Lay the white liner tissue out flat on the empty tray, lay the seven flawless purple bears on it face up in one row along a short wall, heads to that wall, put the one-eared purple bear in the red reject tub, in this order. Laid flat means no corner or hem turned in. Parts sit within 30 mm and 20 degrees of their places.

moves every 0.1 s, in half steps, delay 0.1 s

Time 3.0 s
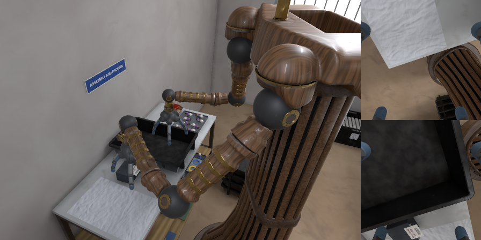C535 R483755575500600500501500400195t500390679i609500679m500609679r391500679e588688575 L444731468500600500499500600195t500610679i610500679m500390679r390500679e497676380

R503498497 L503498497
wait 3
R503500497500502500500
R503502497501504502500
R505502496501504502500e497508487
R505500496500504500500e497510484
R503500495500504500500e496510485
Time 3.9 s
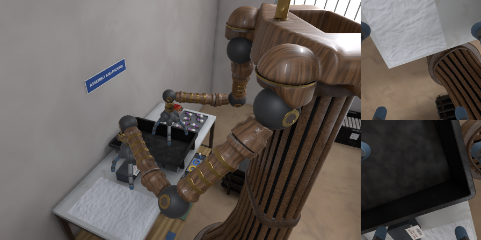C535 R484756574500600500498500400195t500390679i609500679m500609679r391500679e588689574 L444731468500600500499500600195t500610679i610500679m500390679r390500679e497676380

R503502495501506502500e497510484
R505504496501508502500e498510481
R505502496501508502500e496510480
R505502493501508502500e495512478
R504504492503508500500e496514475
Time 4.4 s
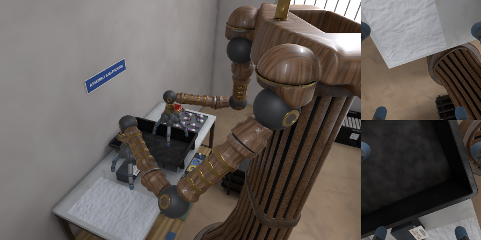C535 R484757574499600501492501400195t500390679i609500679m500609679r391500679e589691569 L444731468500600500499500600195t500610679i610500679m500390679r390500679e497676380

R503504495503510500500e493514472
R501502494501510502500e493514469
R501502494501510502500e493514469
R501502494501512502500e492516468
R501500494501514502500e491516466
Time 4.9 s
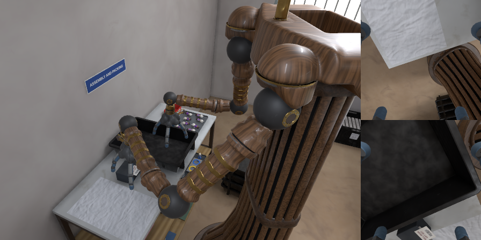C535 R484758573498600502482502402195t500390679i609500679m500609679r391500679e589695562 L444731468500600500499500600195t500610679i610500679m500390679r390500679e497676380

R499498496501514502500e490516465
R496498495503514503500e487516462
R496498495504514502500e486516460
R493496495504516502500e483516460
R490494498503516503500e480516457
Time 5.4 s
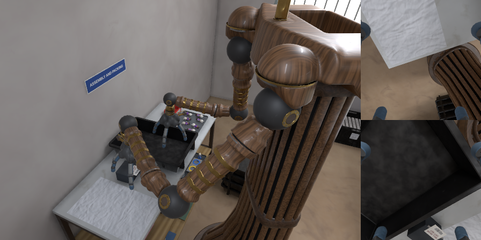C535 R483758572497600504469503405195t500390679i609500679m500609679r391500679e588699552 L444731468500600500499500600195t500610679i610500679m500390679r390500679e497676380

R490492500503518503500e478516456
R490490500503518503500e475514456
R488486502504518505500e472514456
R487484506505520503500e469512455
R483482508505520503500e465512456
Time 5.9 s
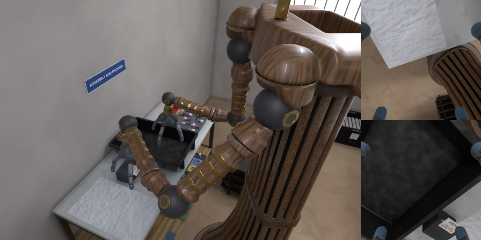C535 R479756573494600507453504412195t500390679i609500679m500609679r391500679e583702541 L444731468500600500499500600195t500610679i610500679m500390679r390500679e497676380

R483480511504522505500e460510457
R482476512504522505500e458510457
R480474516507522505500e455508460
R479470519507524505500e451506462
R479468522507524505500e450504466
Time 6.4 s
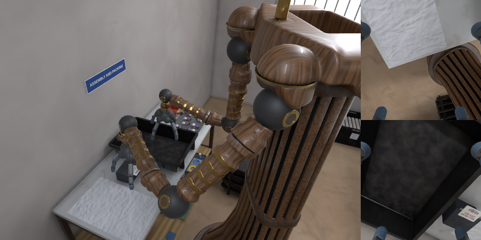C535 R473750578492599513435505424195t500390679i609500679m500609679r391500679e574705531 L444731468500600500499500600195t500610679i610500679m500390679r390500679e497676380

R480466524507524505500e448502470
R479464522505522506500
R479464522505520506500
R479464519504520505500
R477464513502518506500e449494485
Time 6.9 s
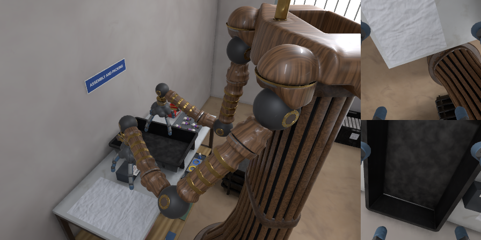C535 R467741585490598519420504440195t500390679i609500679m500609679r391500679e562705524 L444731468500600500499500600195t500610679i610500679m500390679r390500679e497676380

R473466509502514506500e455494492
R474470503501510504500e462494497
R470474491499506506500e466494499
R469478484498502504500e470494501
R469482474498498504500e474496503
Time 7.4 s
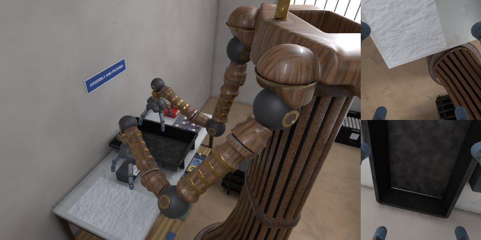C535 R458733586488597520414500448195t500390679i609500679m500609679r391500679e551704522 L444731468500600500499500600195t500610679i610500679m500390679r390500679e497676380

R468484470497496505500e479496506
R468484467495496504500e481496508
R471486464495496504500e482496509
R473488463495494504500e483496508
R474488464494494502500e483496511
